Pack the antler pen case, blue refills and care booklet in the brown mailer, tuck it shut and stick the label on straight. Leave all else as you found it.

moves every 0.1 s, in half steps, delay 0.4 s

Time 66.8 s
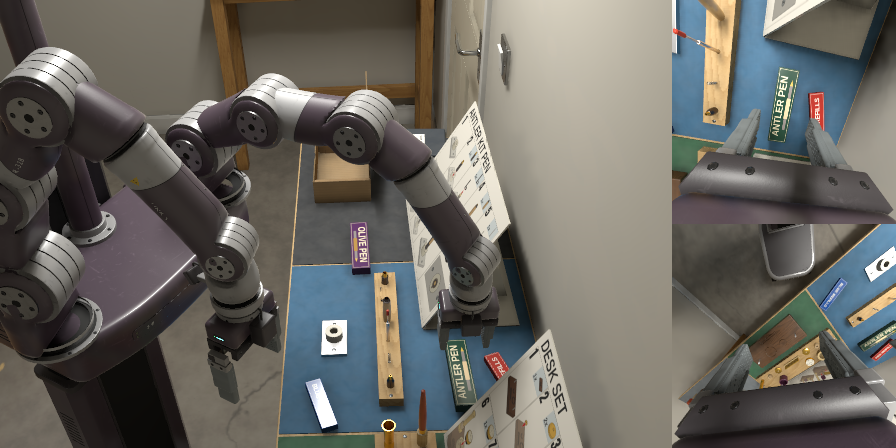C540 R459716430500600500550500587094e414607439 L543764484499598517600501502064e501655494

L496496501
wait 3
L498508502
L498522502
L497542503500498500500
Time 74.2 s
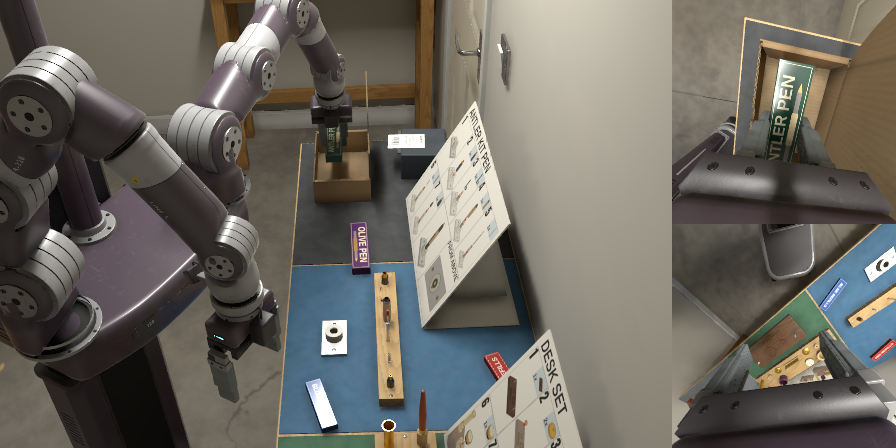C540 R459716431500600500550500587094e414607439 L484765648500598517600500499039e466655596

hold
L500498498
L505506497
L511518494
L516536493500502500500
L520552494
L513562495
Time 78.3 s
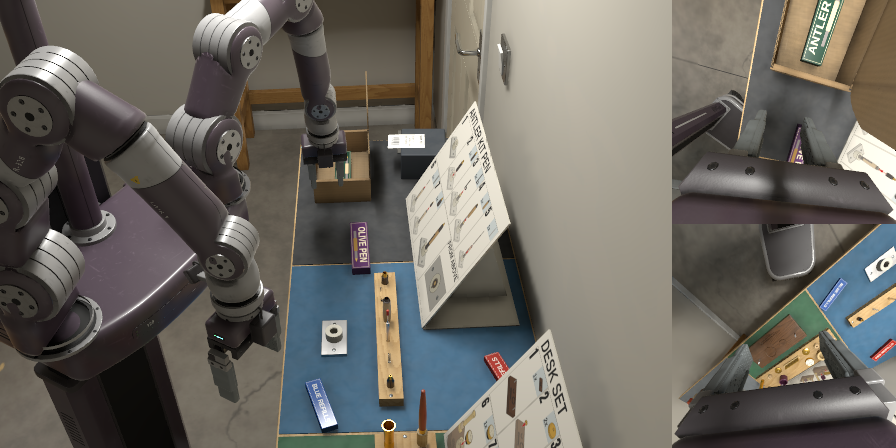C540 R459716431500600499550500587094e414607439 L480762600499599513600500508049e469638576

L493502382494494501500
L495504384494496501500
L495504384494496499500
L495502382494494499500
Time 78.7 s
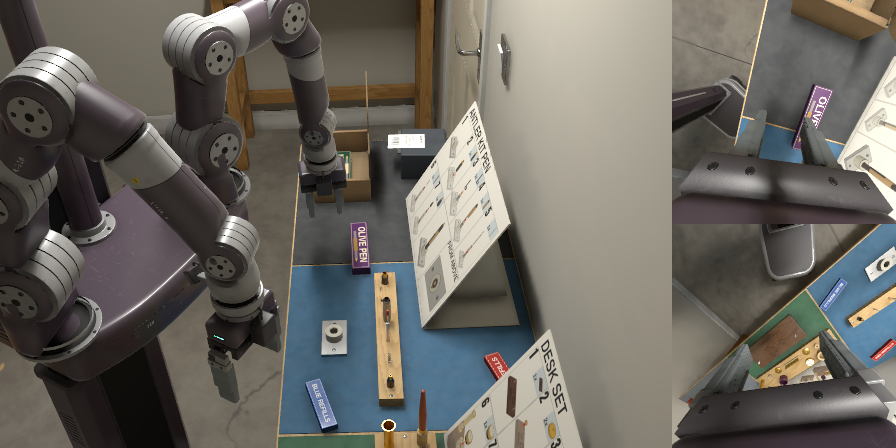C540 R459716430500600500550500587094e414607439 L480763576500599511599499512049e467638557

L495502382494494499500
L493502382494494499500
L493502384492494498500
L495502384492496500500
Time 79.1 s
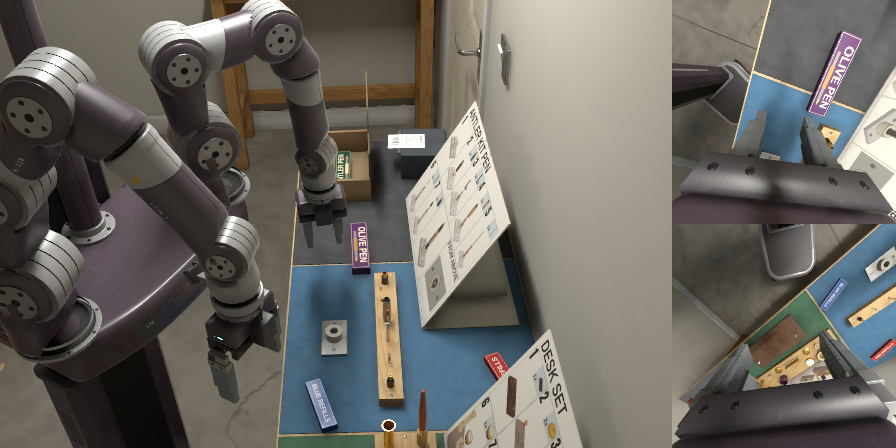C540 R459716430500600500550500587094e414607439 L479764549499600509599499517049e465638536

L495504384494496501500
L495504382494494501500
L493504384492494500500
L493504386492494500500
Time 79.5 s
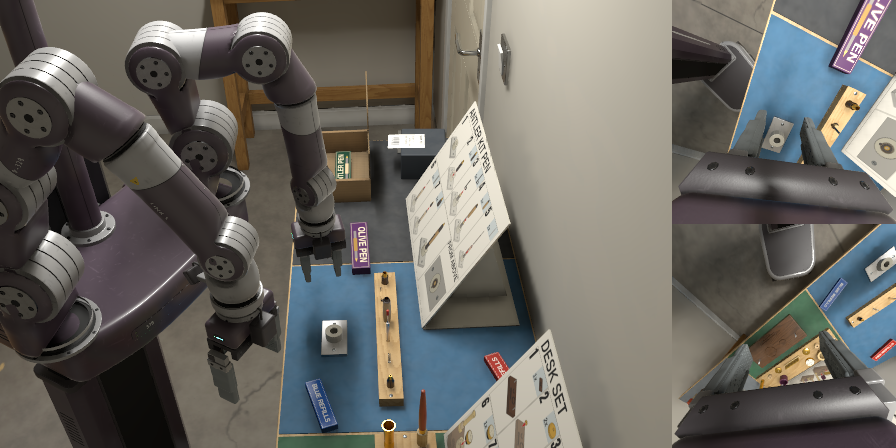C540 R459716430500600500550500587094e414607439 L478764524500600507598499521049e465638520

L495504384494494499500
Re500502500 L494504388494494499500e512504410
L491502402494496501500e507504424
L493502419e500506443
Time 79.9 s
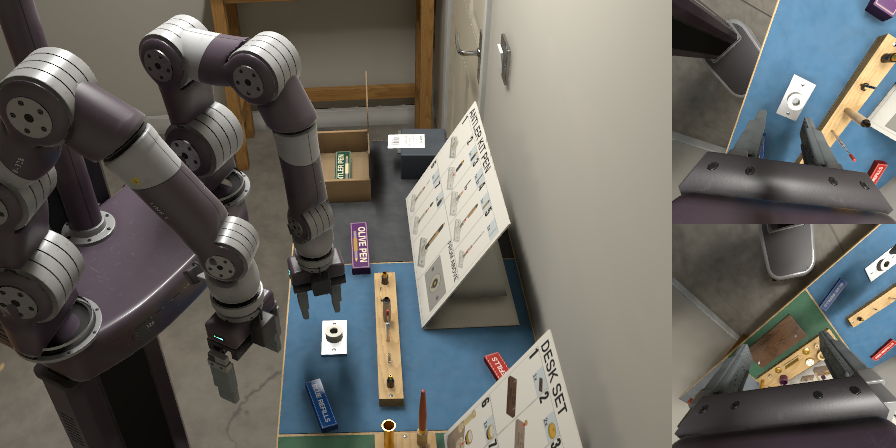C540 R459716430500600500550500587094e414607439 L478764500499600504597500525049e467638503

L493502437496498501500
L496500454
L498500473496498499500
L498500489
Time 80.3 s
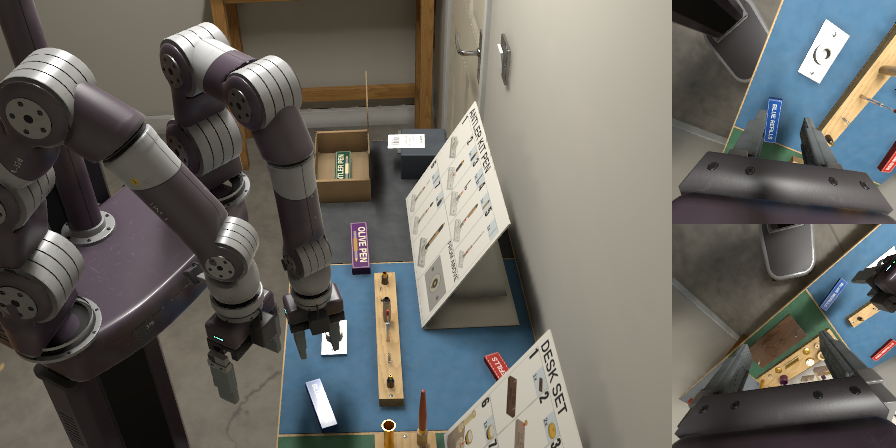C540 R459717430500600500550500587094e414607439 L478765479500600502596499528049e467640488

L498498498
hold
hold
hold
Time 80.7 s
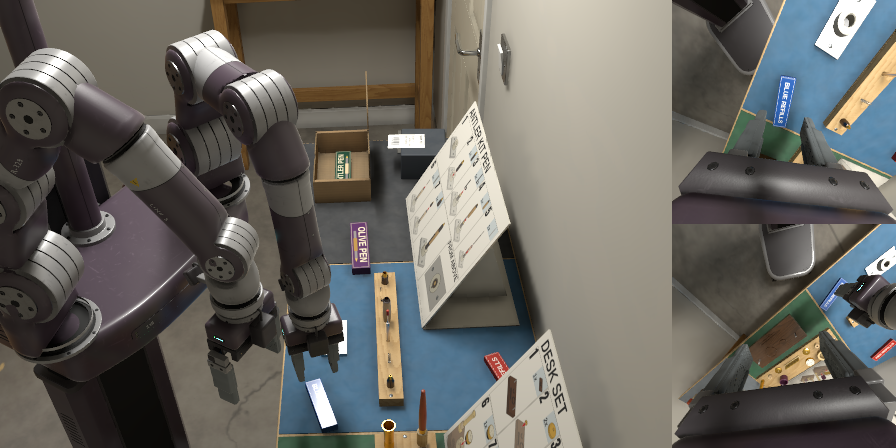C540 R459716430500600500550500587094e414607439 L478765470500600501596500529049e466640485

hold
hold
L497500503
hold
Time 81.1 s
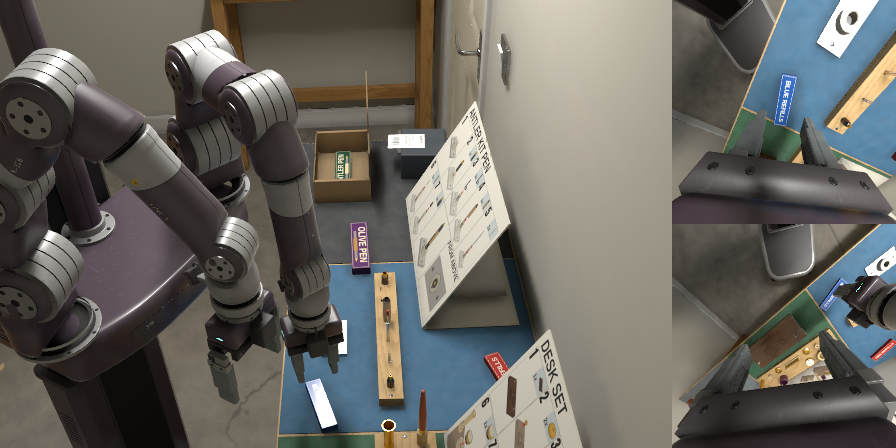C540 R459716430500600500550500587094e414607439 L478765470500600500595500530049e466640485

hold
L500500502500500500505
L500508502
L498520500
L498542500
L500560500
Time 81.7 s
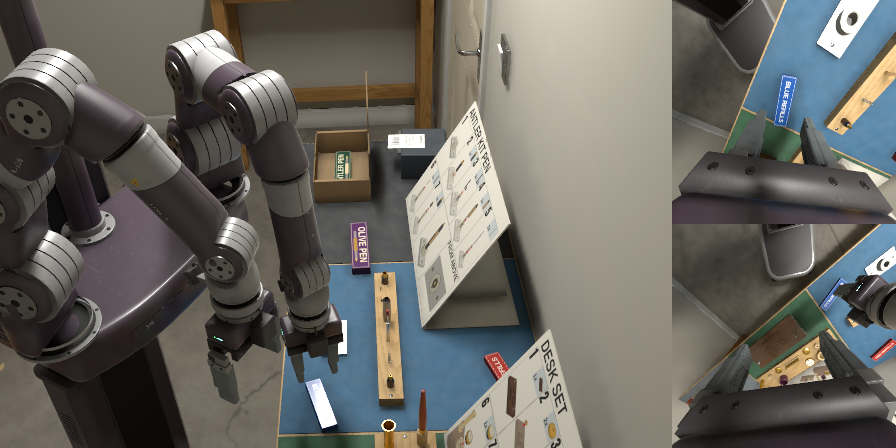C540 R459716430500600500550500587094e414607439 L477765470500600500596500530050e466641485

L500570500
Re500500498 L500568500e511566486
Re500498500 L500556500e503556497
Re500498500 L498540502e497542503
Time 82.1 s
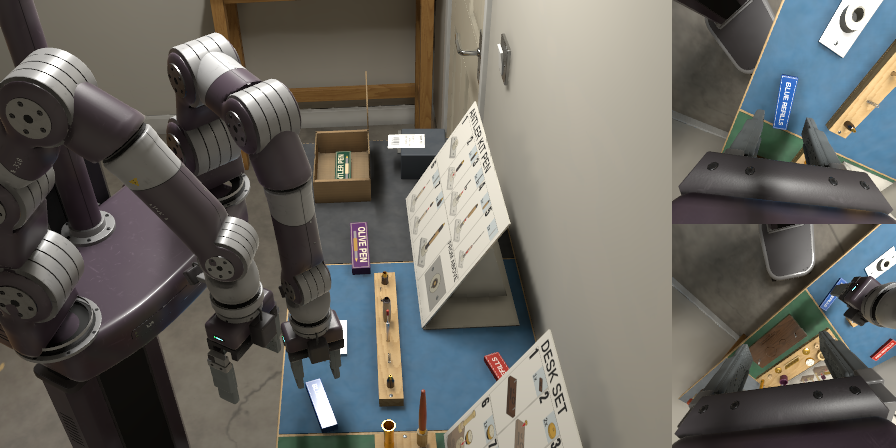C540 R459716430500600500550500587094e414607439 L478772470500600500595500530054e468648482

Re500498500 L498526502e497530505
L498518502e500520502
Re500500500 L500510502e500512502
hold
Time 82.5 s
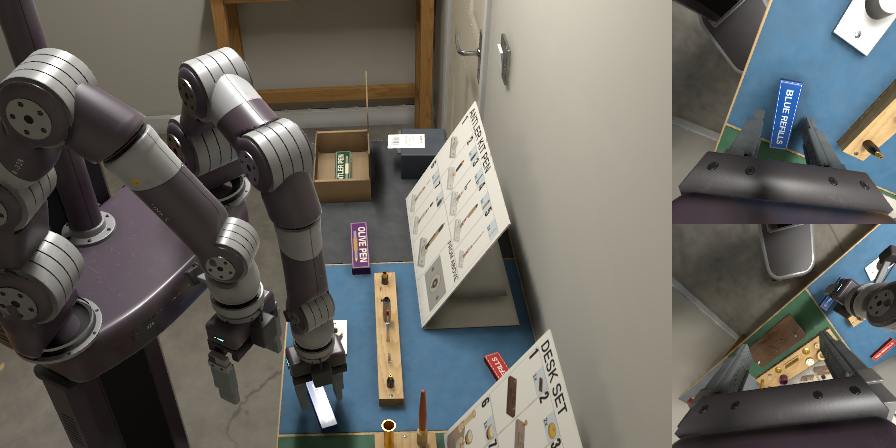C540 R459716430500600500550500587094e414607439 L478785470500600500596500530054e470658480

hold
hold
L500502500500498500471
hold
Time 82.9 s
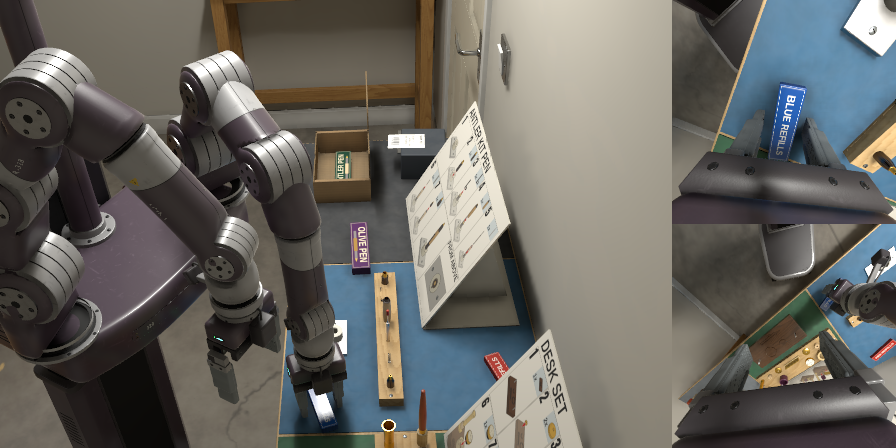C540 R459716430500600500550500587094e414607439 L478789470500600500596500530054e469663480

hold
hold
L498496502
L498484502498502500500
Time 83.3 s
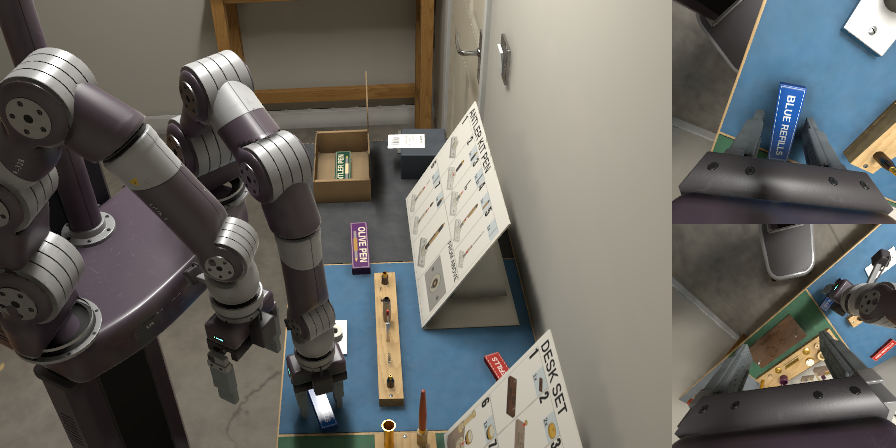C540 R459716430500600500550500587094e414607439 L478789470500600500595500530046e469663481

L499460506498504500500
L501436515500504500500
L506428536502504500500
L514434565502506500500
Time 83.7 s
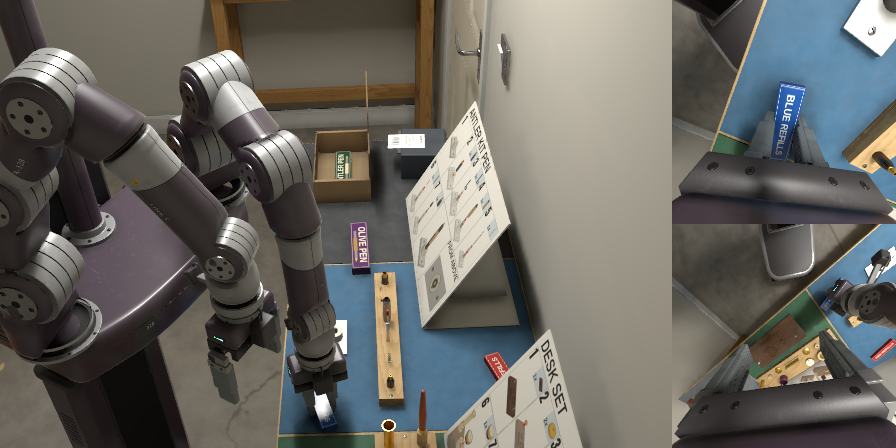C540 R459717430500600500550500587094e414607439 L478788470500600500595500530029e469663481

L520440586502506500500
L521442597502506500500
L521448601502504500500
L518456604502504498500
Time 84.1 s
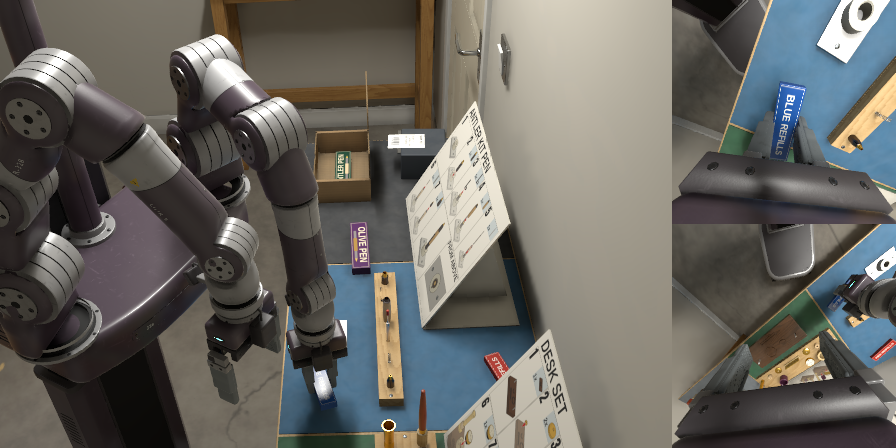C540 R459716430500600500550500587094e414607439 L479776475500600500596500527030e468652486

L513464609502506498500
L508474612502506500500e509474580
L507482614502504500500e500484584
L507486616502504500500e498490584
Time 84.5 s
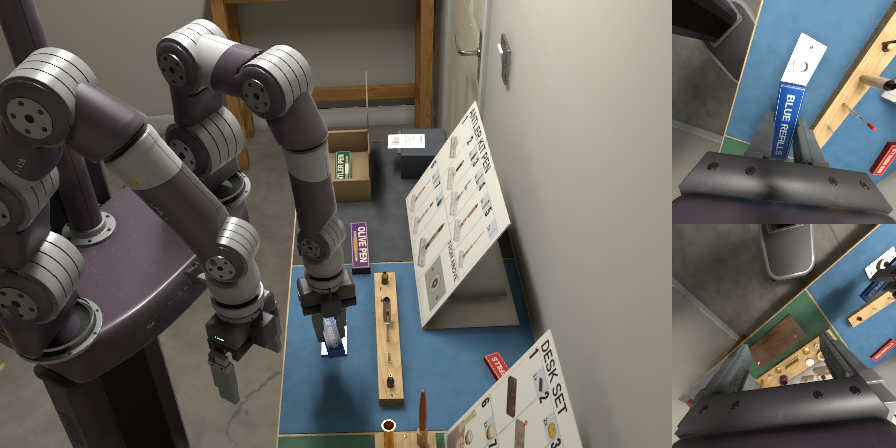C540 R459716430500600500550500587094e414607439 L484764495500600499597500523029e471640501

L503490617502506500500e498494584
L501494615502506500500
L501496615502506500500
L499498616502506500500e492502580
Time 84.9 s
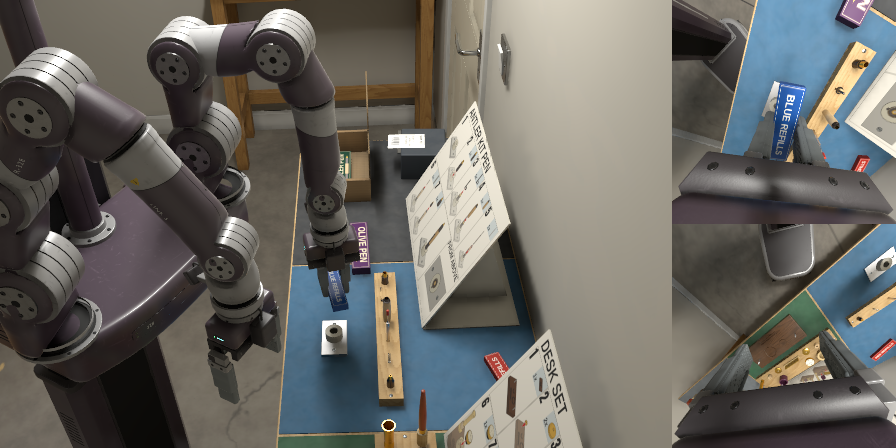C540 R459716430500600500550500587094e414607439 L485759518500600499598500519029e472634518

L498500618502504498500e485506577
Re498500502 L497502616502504500500e484512570
L497502616504506501500
L495504616504506501500
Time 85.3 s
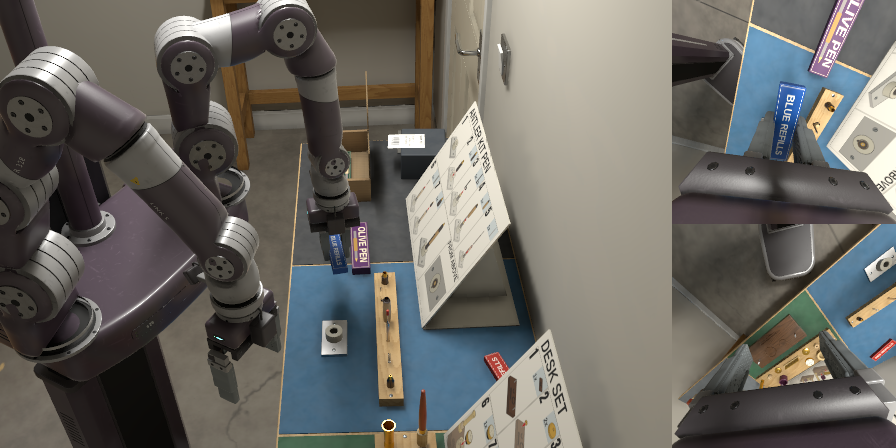C540 R459716430500600500550500587094e414607439 L486759544500600499599500514029e472633540

L495504614504506501500
L495504614502506500500
L495506614502504500500
L495508614502504500500
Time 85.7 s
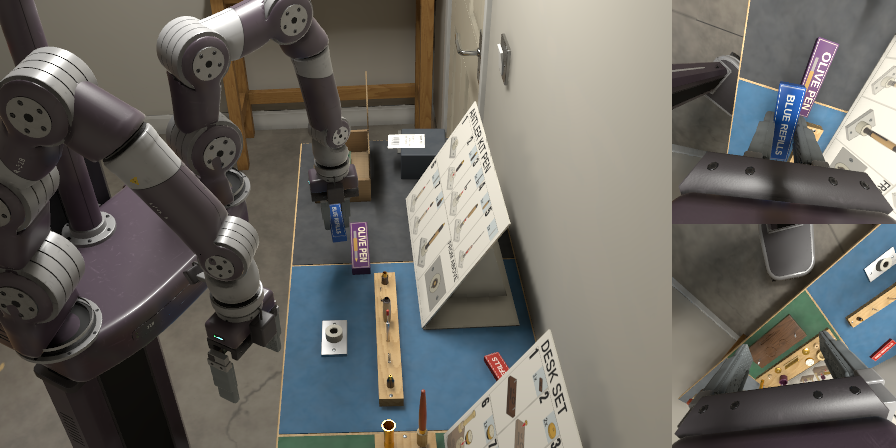C540 R459716430500600500550500587094e414607439 L486759565500600499599500511029e470635551

L495508614504506501500
L493508613504506501500
L493508613502504500500
L496508612502504500500
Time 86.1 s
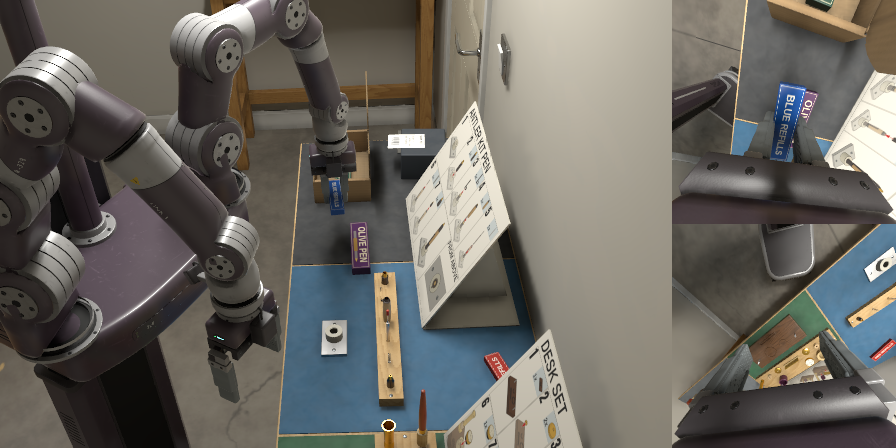C540 R459716431500600500550500587094e414607439 L485761592500600499600500507029e467641568

L496510612502506500500
L494510611502506498500
L495510607502504498500
L496508602502504500500
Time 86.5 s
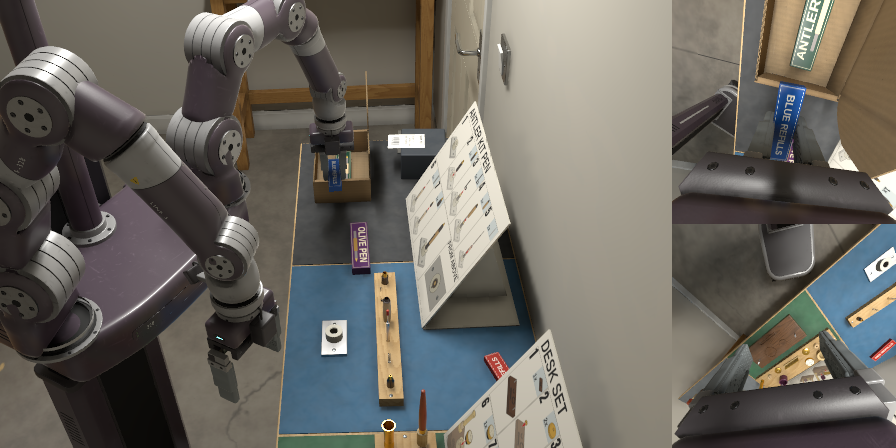C540 R459716430500600500550500587094e414607439 L484763613500600499600500504029e465647577

L494506581502504500500
L497504552
L498500528
hold
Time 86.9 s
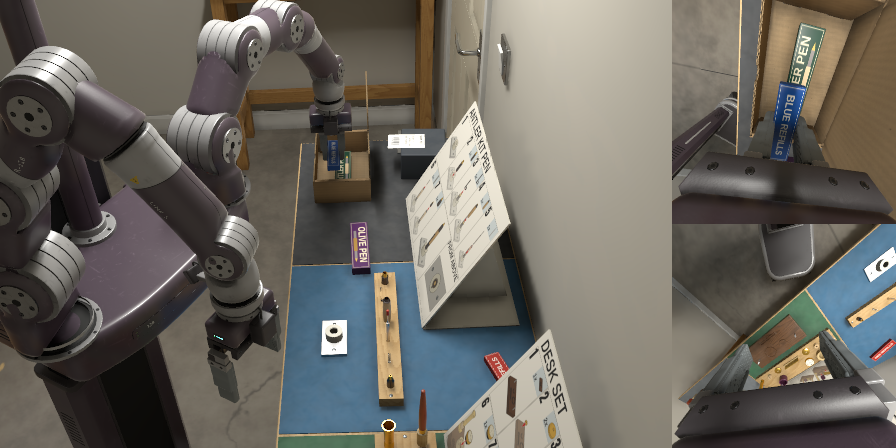C540 R459716431500600500550500587094e414607439 L483766636500600499600500500029e463658589

L498498502502500500500
hold
hold
hold
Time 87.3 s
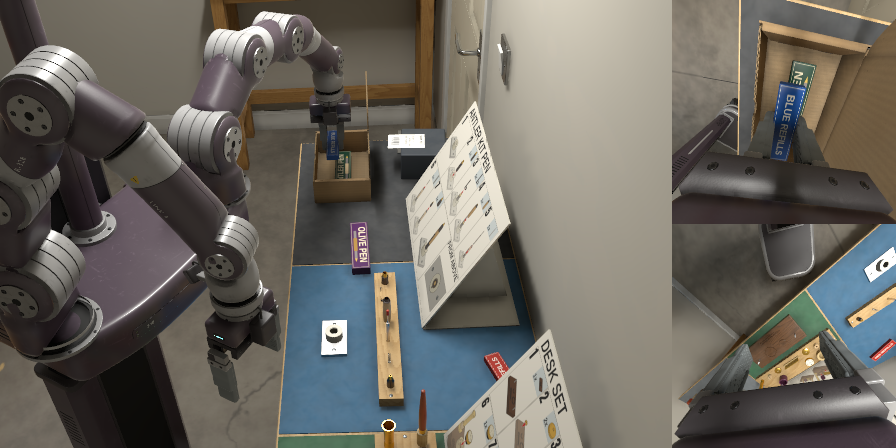C540 R459716431500600500550500587094e414607439 L483767646500600499600500499029e462667595

hold
L499498496
hold
L499496496
hold
L500498498
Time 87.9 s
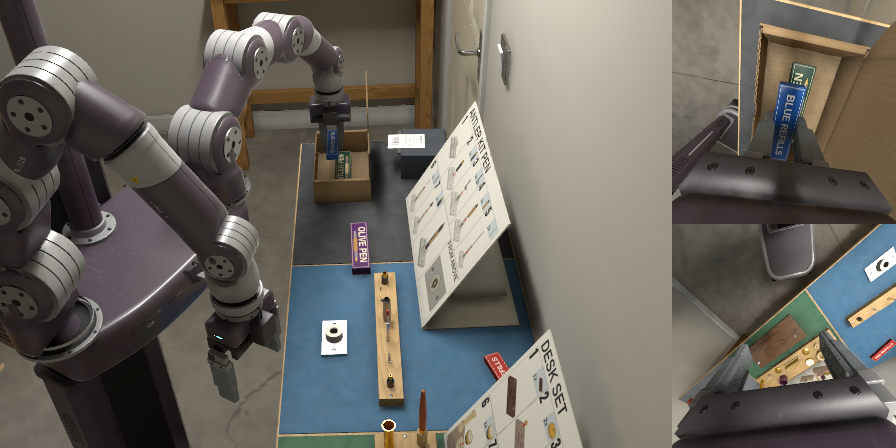C540 R459716431500600500550500587094e414607439 L483767647500600500600500499029e462667595

hold
L505502497
L513510499
L519526498
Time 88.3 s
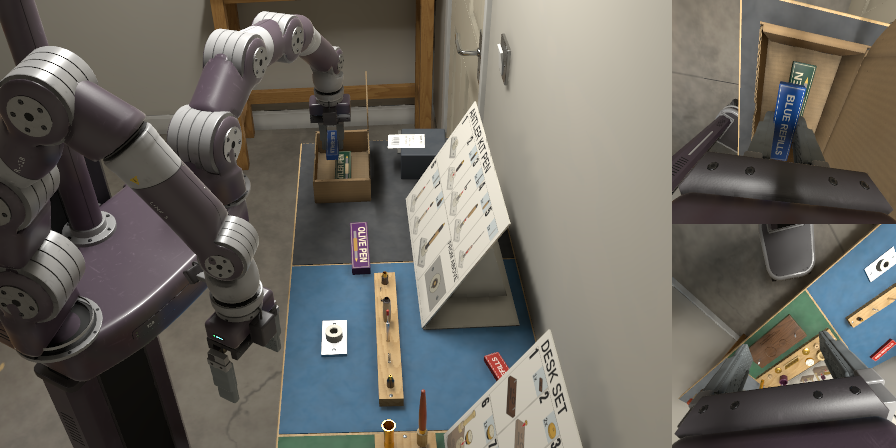C540 R459716431500600500550500587094e414607439 L483767646500600500600500499029e462667594

L525546499
L521556498
L511554498
L502542498
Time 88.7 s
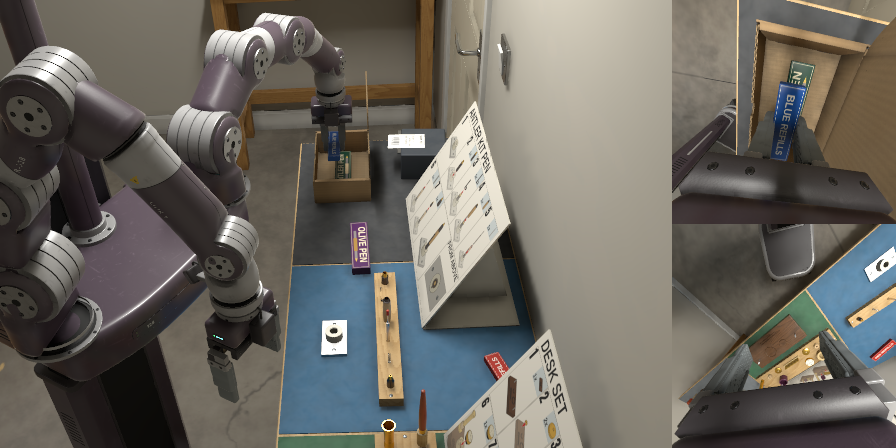C540 R459716430500600500550500587094e414607439 L485769646500600500600500499029e464671595

L498528500
L497516497
hold
hold
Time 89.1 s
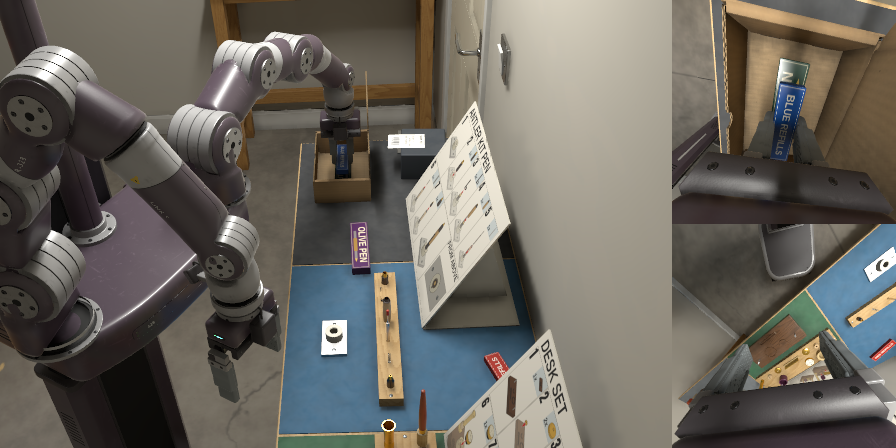C540 R459716431500600500550500587094e414607439 L488779646499600500600501499029e466680595

L500498498500500500510
hold
hold
L498498500
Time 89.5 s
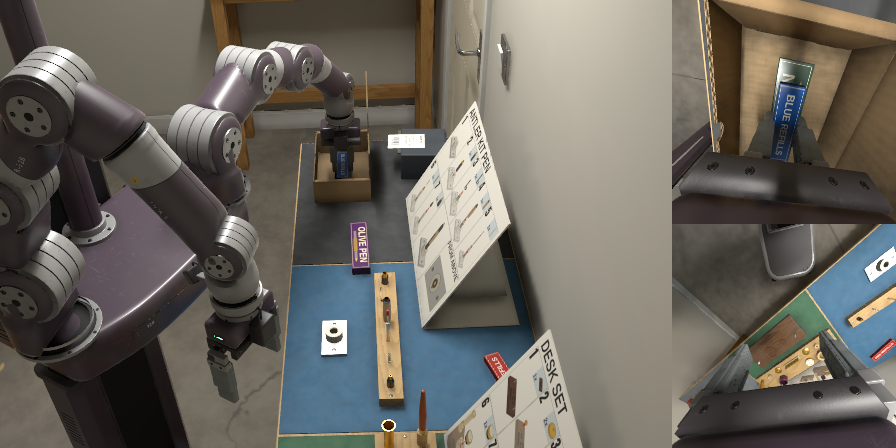C540 R459716430500600500550500587094e414607439 L488783646500600500600500499029e466683595

L498496500
L498486500
L498470498
L498446498
L497426497
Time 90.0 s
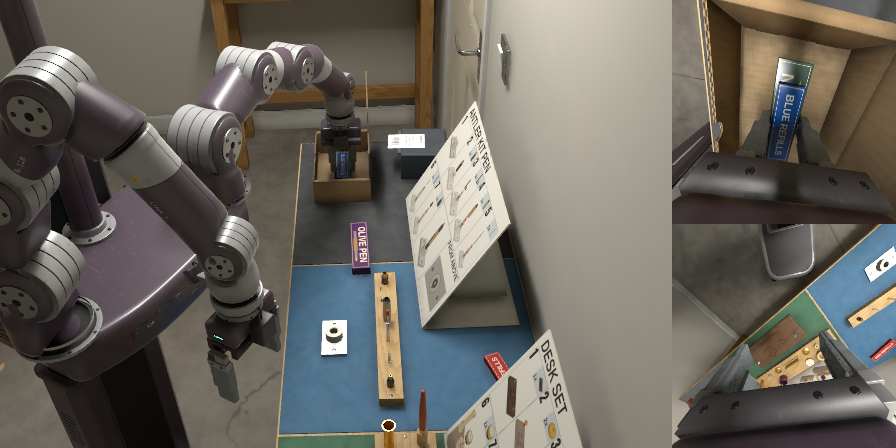C540 R459716430500600500550500587094e414607439 L488783646500600500600500499039e466684595

L491412502
L482410508
L465422519
Re500498500 L451442526e473458512
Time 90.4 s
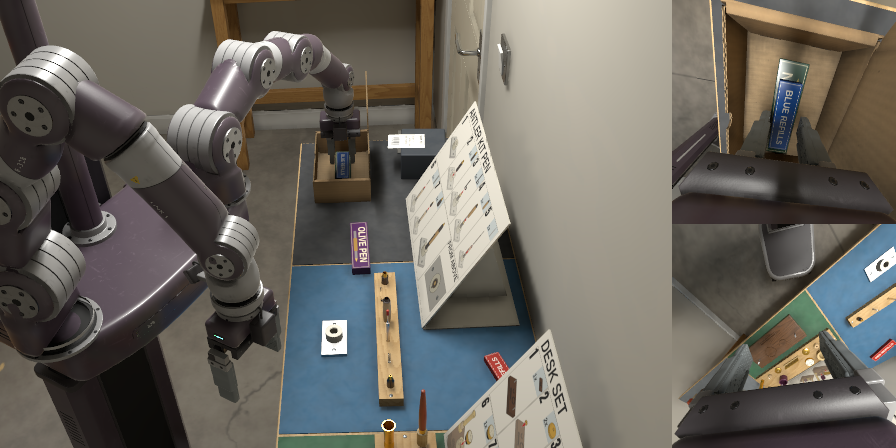C540 R459716431500600500550500587094e414607439 L488776646500600500600500499039e466678595

L456466523e476476515
L468486515e485494511
L482496506e493504505
L494498501e498504502
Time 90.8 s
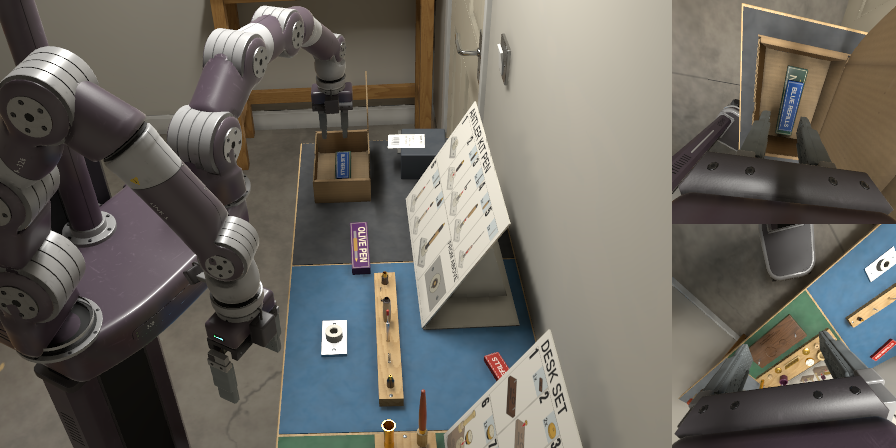C540 R459716430500600500550500587094e414607439 L483759649500600500600500499039e463664594

Le502502500
hold
hold
hold
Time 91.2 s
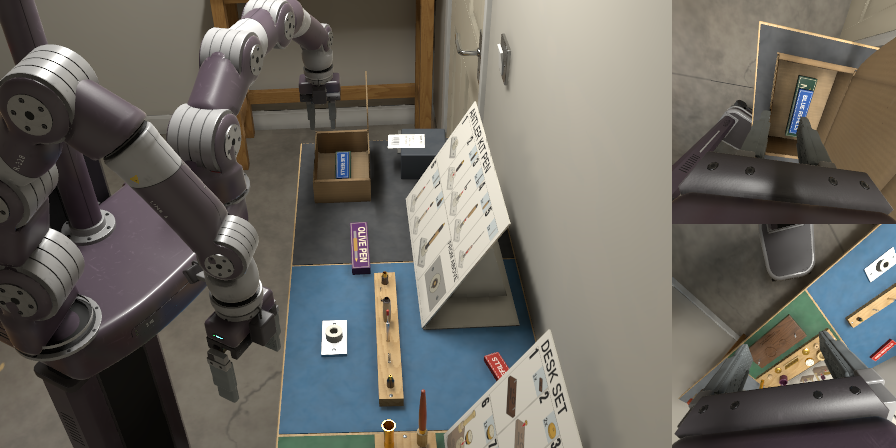C540 R459716431500600500550500587094e414607439 L477756652500600500600500499039e459661597

hold
B499504500
B496511500
B493519500
B490527500
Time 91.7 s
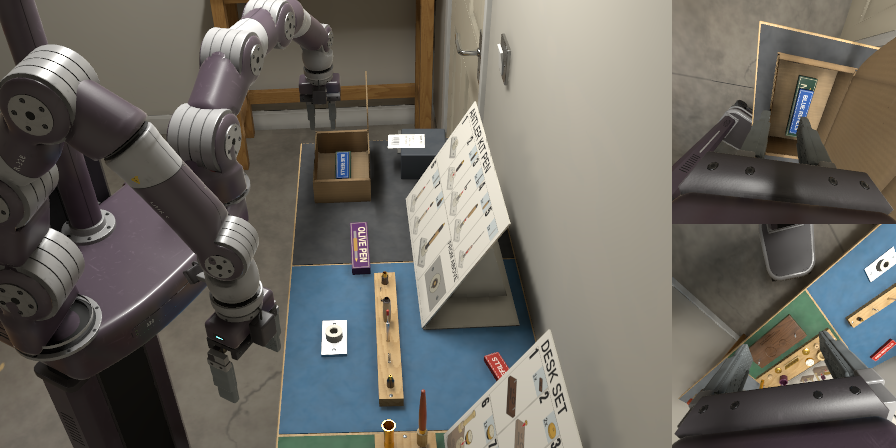C540 R459716431500600500550500587094e415606439 L477756652500600500600500499039e459661597

B487535500
B484541500
L499500504 B482547500
B481552500
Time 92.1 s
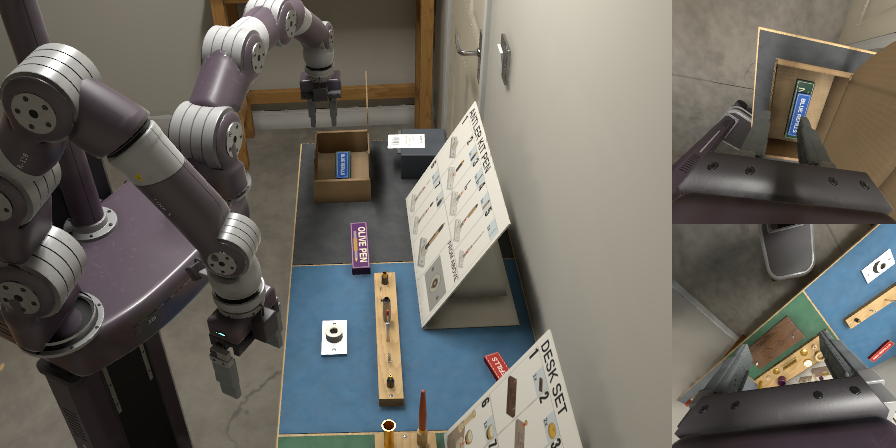C540 R460717435500600500550500587094e416606447 L479755657500600500600500499039e460661605

B479556500
B478559500
B476563499
B476564499
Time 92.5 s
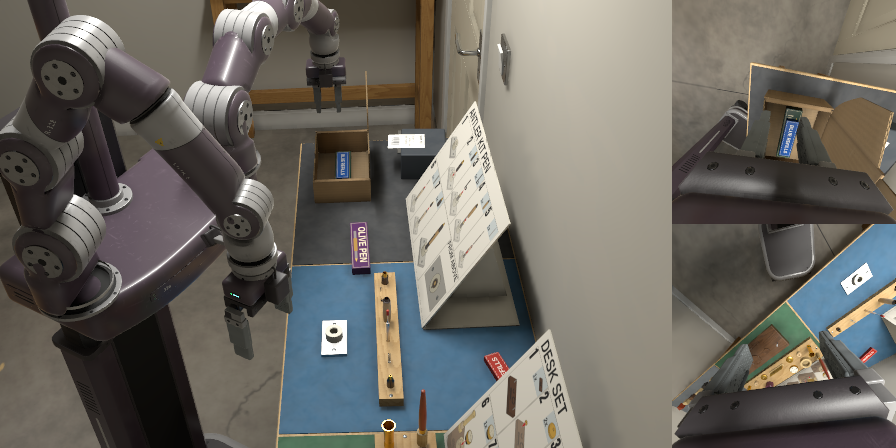C540 R463716453500600500550500587094e418606461 L481756674500600500600500499039e463661619

B476564500
B476564500
B477562500
B478559500
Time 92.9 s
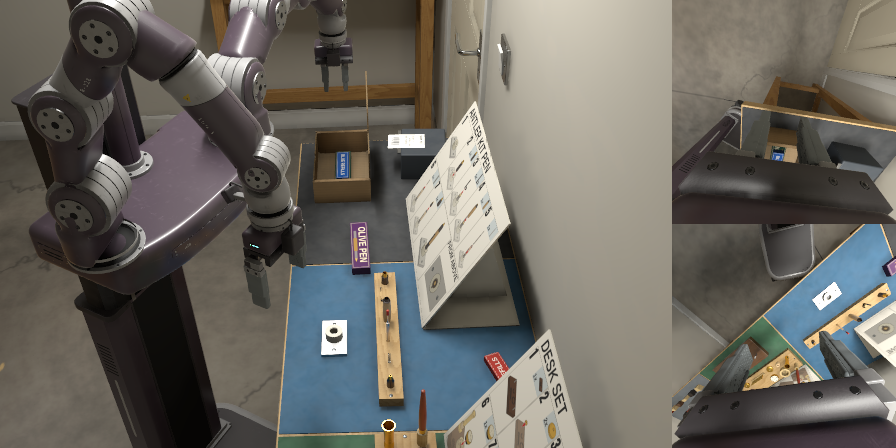C540 R468716479500600500550500587094e423606488 L486756701500600500600500499039e468661646

B479555500
B481551500
B483545500
B486539500
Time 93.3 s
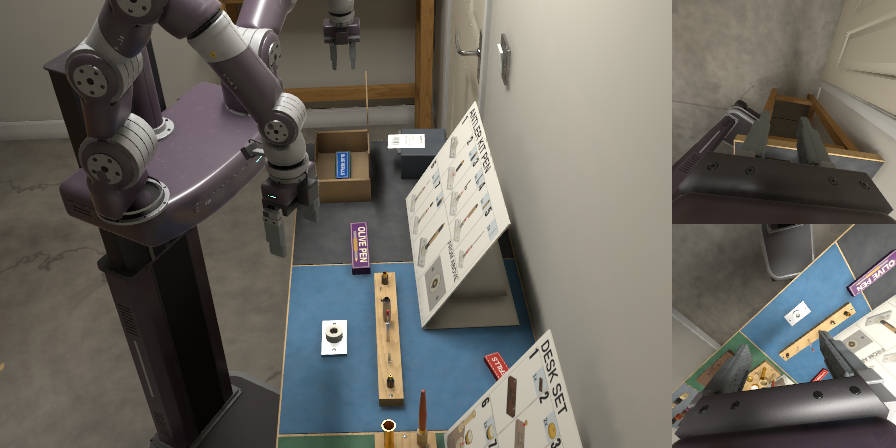C540 R472716508500600500550500587094e428606516 L491756730500600500600500498039e473661674

B488532500
B491525500
B493517500
B497509500
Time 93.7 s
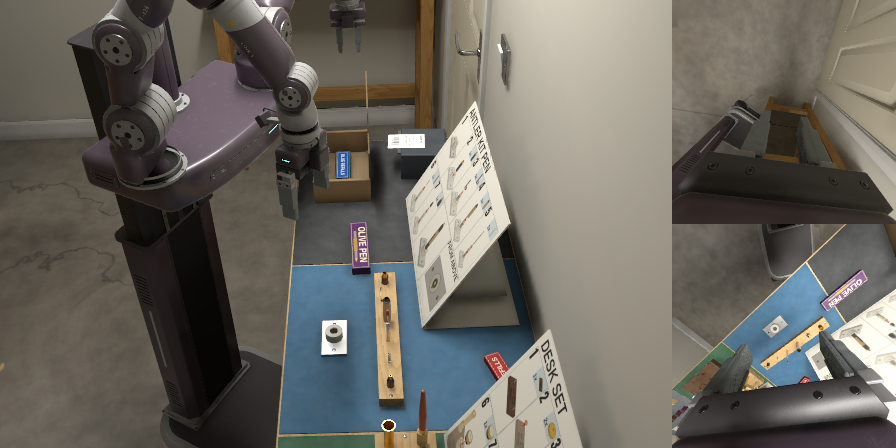C540 R476716531500600499550500587094e432606539 L495756753500600500600500498039e476661697

hold
hold
hold
hold
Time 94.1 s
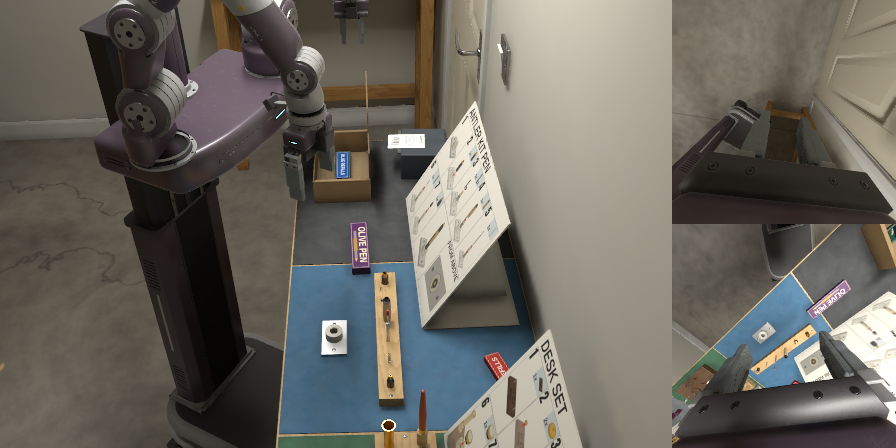C540 R478716543500600499550500587094e434606551 L497756765500600500600500498039e479660709

hold
hold
hold
hold
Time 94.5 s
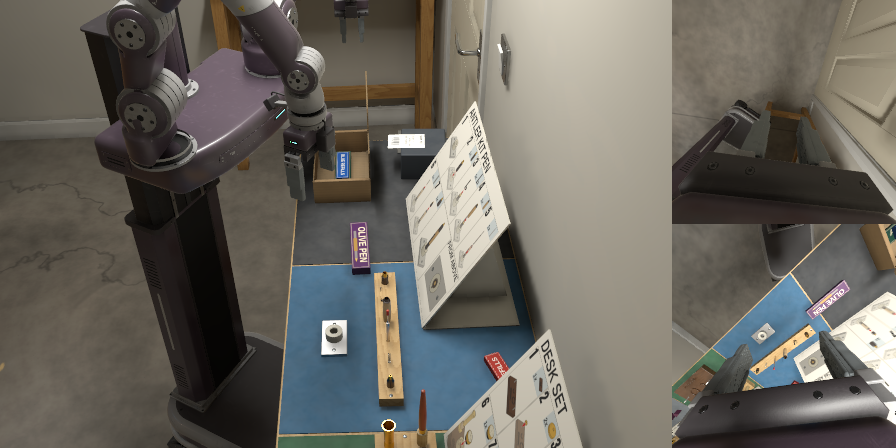C540 R479716543500600500550500587094e434606552 L497756765500600500600500498039e479661710

hold
hold
R496500489 L508500483500500500526
R491500477 L518502467
